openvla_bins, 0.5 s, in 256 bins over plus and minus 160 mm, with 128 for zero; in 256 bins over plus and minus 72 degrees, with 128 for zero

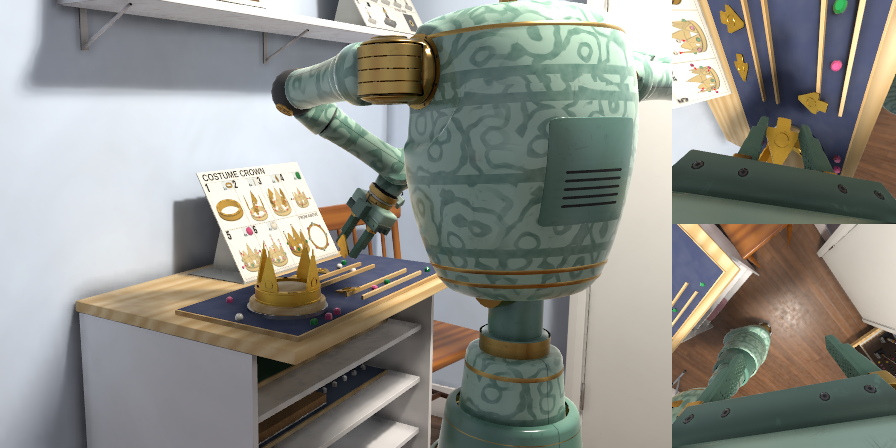R 564 -227 1758, 0 99 17, 89 -8 45, 110. L 28 49 1605, -53 80 27, 53 56 -64, 43. Base. Camera 438, 0 -99 -17

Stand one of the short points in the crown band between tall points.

128 128 128 128 128 128 255 100 136 68 85 153 139 76 128 128 128
